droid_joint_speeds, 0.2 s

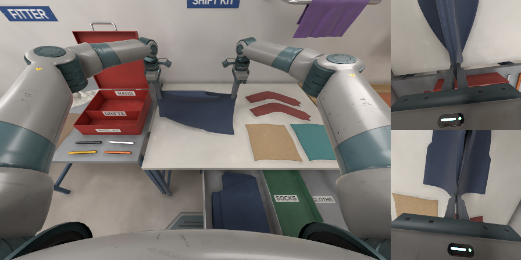R joints 91 23 -99 56 96 -84 -58, 783 -223 342, 0 0 -100, 100 1 0, 4. L joints 94 22 -105 57 101 -80 -56, 781 210 343, 0 0 -100, -100 -1 0, 7. Torso joints 738. Base. Head 0 51. Camera 133 0 837, 62 0 -79, 0 -100 0

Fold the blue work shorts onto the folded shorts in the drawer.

[0.01, 0.00, -0.02, 0.00, 0.01, 0.01, 0.00, 1.00, 0.01, 0.00, -0.02, 0.00, 0.01, 0.01, 0.00, 0.94, -0.001, 0.000, 0.000, 0.00, 0.00, 0.00]
